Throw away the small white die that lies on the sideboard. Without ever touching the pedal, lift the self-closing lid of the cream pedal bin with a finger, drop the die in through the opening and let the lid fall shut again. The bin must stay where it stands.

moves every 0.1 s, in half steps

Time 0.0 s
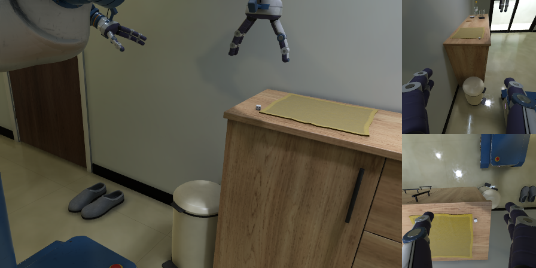C522 R544526468502600502412501548126t500425646i512574647m488574647e514435393 L437537563585546474465513407126t500575645i512426647m488426647e360448527

R498498489t500501500i500499500m500499500 L499498496
R499498487500506502500t500512500i500488500m500488500
R497502495502514502500
R498508502503522505500t500511499i500489499m500489499
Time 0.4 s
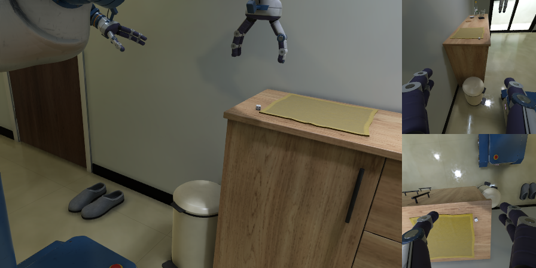C522 R544526468500600502416499554110t500436646i512563647m488563647e514434393 L437537563585546474465513407126t500575645i512426647m488426647e360448527

R497510505505526505500t500507499i500490499m500490499
R497510505505528505500t500506500i500489500m500489500 L497498497
R499510506505526503500t500506500i500488500m500488500
R498506502503518503500t500506500i500488500m500488500
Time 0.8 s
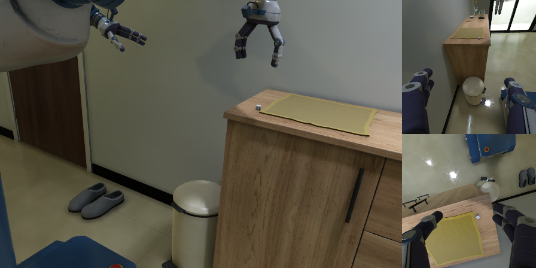C522 R544529472498600506428495569090t500443646i512550647m488550647e515435396 L437537563585546474465513407126t500575645i512426647m488426647e360447527

Rt500507500i500488500m500488500
Rt500508500i500488500m500488500
Rt500509500i500488500m500488500
Rt500509500i500488500m500488500
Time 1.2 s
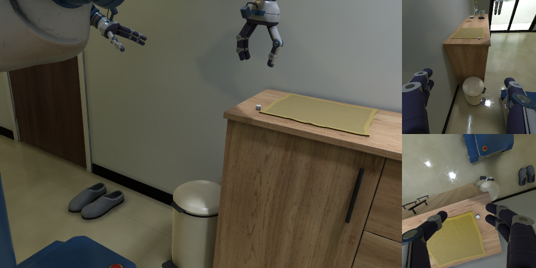C522 R544529472498600506429494570067t500452646i512537647m488537647e515435396 L437537563585546474465513407126t500575645i512426647m488426647e360447527

Rt500509500i500488500m500488500
Rt500509500i500488500m500488500
R497498487t500511500i500495500m500495500
Rt500512500i500495500m500495500
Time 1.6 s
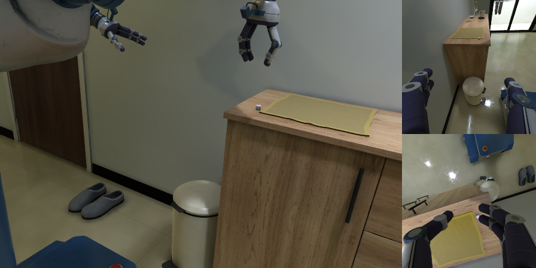C522 R544529472498600506429494570044t500464646i512525647m488525647e515435396 L437537563585546474465513407126t500575645i512426647m488426647e360447527

Rt500512500
Rt500501500i500498500m500498500
R498498489t500509498i500491498m500491498
R498498489500502500500t500503500i500499500m500499500
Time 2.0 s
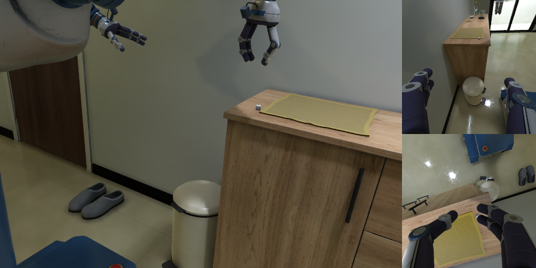C522 R544529472498600506429494570031t500473645i512520646m488520646e515435396 L437537563585546474465513407126t500575645i512426647m488426647e360447527

R498500491500508502500t500511497i500494498m500494498
R498506500501518504500t500502501i500503501m500503501
R498512510505532505500i500503501m500503501
R500518518509548508500
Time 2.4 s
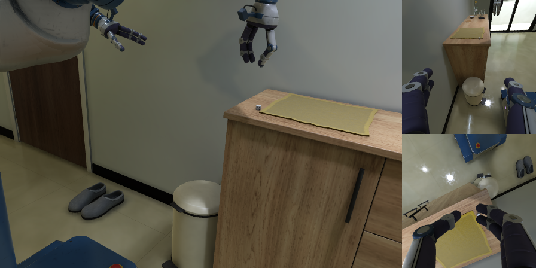C522 R544531475496599509442490581028t500477645i512522647m488522647e515435398 L437537563585546474465513407126t500575645i512426647m488426647e360447527

R502526527510564512500
R505532534511578515500
R508536539511586517500
R512538541512592519500
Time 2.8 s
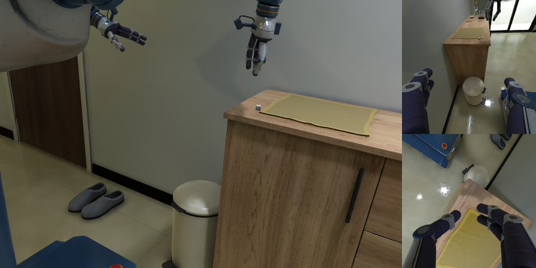C522 R545539485493598520500480598029t500476646i512523647m488523647e517437406 L437537563585546474465513407126t500575645i512426647m488426647e360447527

R515540542512598519500
R518540539512598521500
R521540535512596521500
R522538529512590521500
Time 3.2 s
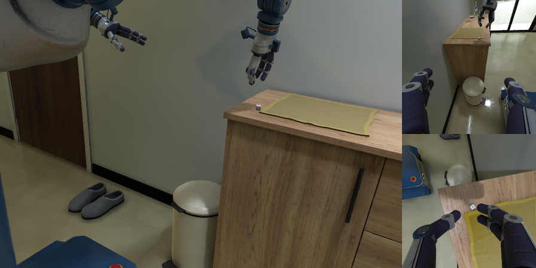C522 R550548496497595532568478570029t500476646i512523647m488523647e519441416 L437537563585546474465513407126t500575645i512426647m488426647e360447527

R522534523512582519500
R521528517511570517500
R516522510510556512500
R511516504506540510500
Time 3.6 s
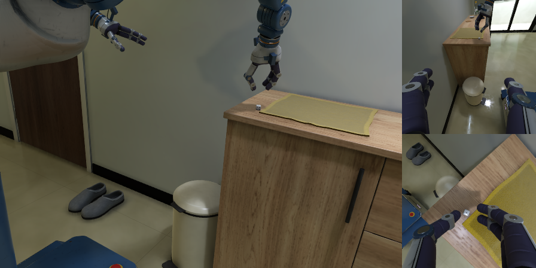C522 R555555501503592539595484528029t500476646i512523647m488523647e520445422 L437537563585546474465513407126t500575645i512426647m488426647e360447527

R505506497503524505500
R501498494
R500496490500502500500
hold
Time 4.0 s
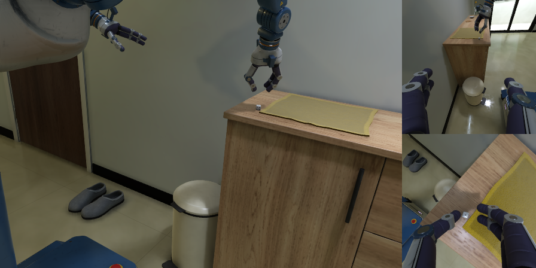C522 R556556502504591540597486521029t500476646i512523647m488523647e520446424 L437537563585546474465513407126t500575645i512426647m488426647e360447527

hold
R495514487500502500500
R491532484500504500500
R493540484
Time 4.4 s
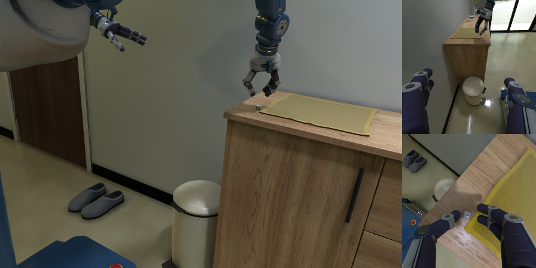C522 R555561502505591540597486520029t500476646i512523647m488523647e521448425 L437537563585546474465513407126t500575645i512426647m488426647e360447527

R497538487
R498528489
R498518491
R498512491
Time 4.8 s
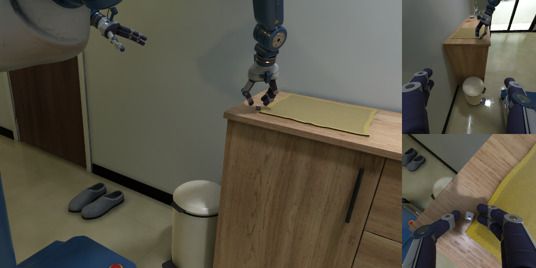C522 R555568501505591540597486520029t500476646i512523647m488523647e522452428 L437537563585546474465513407126t500575645i512426647m488426647e360447527

R498508489
R500502490
hold
R500496492
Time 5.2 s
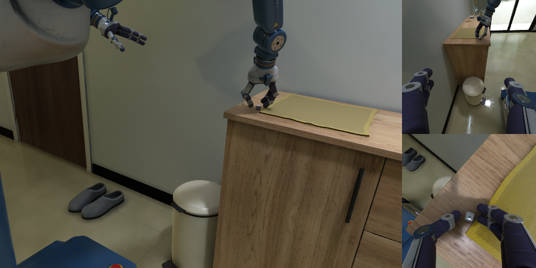C522 R555569501505591541597486520029t500476646i512523647m488523647e522453429 L437537563585546474465513407126t500575645i512426647m488426647e360447527

hold
hold
hold
R500498490t500506500i500495500m500495500
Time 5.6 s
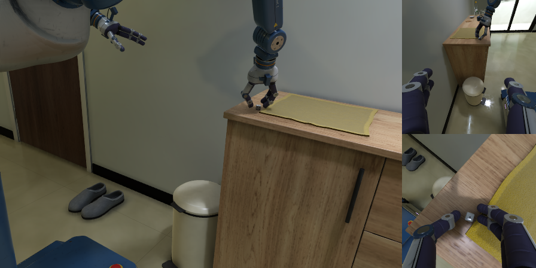C522 R555569502505591540597486520029t500476646i512523647m488523647e522453430 L437537563585546474465513407126t500575645i512426647m488426647e360447527

hold
R500498492t500506500i500494500m500494500
R500498492t500506500i500494500m500494500
Rt500506500i500494500m500494500
